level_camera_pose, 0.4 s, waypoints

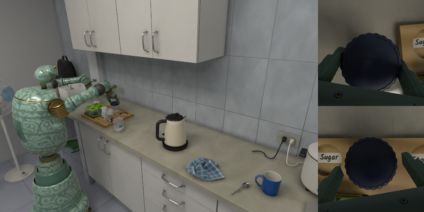R -453 704 1901, 21 91 37, 87 0 -49, 98. L -681 694 2092, 38 90 21, 49 -1 -87, 85. Base. Camera 818, -1 37 93, 100 3 0
R387676725521591537587500451098 L330673773538590521549499413085 B500500500

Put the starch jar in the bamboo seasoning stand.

R390665706517591538592499461098 L342672764533590529568499426075
